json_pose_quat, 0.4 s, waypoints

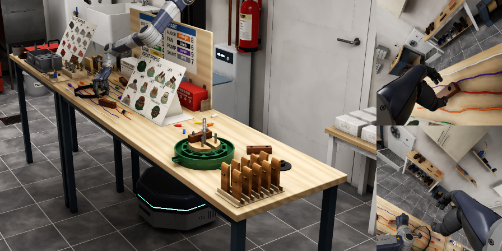R 492 25 536, 0 0 -100, 100 0 0, 41, tips 15 19 124, 24 75 125, 6 75 125, -10 40 66, -21 39 60. L 502 77 63, -7 20 -98, -93 -37 0, 41, tips 15 -19 124, 23 -75 125, 6 -75 125, -10 -40 66, -21 -39 60. Base. Camera 1616 2632 979, -50 -78 -37, -84 54 -1
{"right": {"position": [0.492, 0.025, 0.536], "rotation": [0.001, -0.707, -0.707, 0.001], "gripper": 0.041, "thumb": [0.015, 0.019, 0.124], "index": [0.024, 0.075, 0.125], "middle": [0.006, 0.075, 0.125], "ring": [-0.010, 0.040, 0.066], "little": [-0.021, 0.039, 0.060]}, "left": {"position": [0.502, 0.077, 0.063], "rotation": [0.061, -0.822, 0.559, 0.087], "gripper": 0.041, "thumb": [0.015, -0.019, 0.124], "index": [0.023, -0.075, 0.125], "middle": [0.006, -0.075, 0.125], "ring": [-0.010, -0.040, 0.066], "little": [-0.021, -0.039, 0.060]}, "base": [0.000, 0.000, 0.000]}

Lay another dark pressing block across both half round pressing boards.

{"right": {"rotation": [0.001, -0.707, -0.707, 0.002], "gripper": 0.042, "thumb": [0.015, 0.018, 0.124], "middle": [0.006, 0.076, 0.125], "ring": [-0.010, 0.041, 0.066]}, "left": {"position": [0.501, 0.076, 0.027], "index": [0.023, -0.074, 0.125]}}
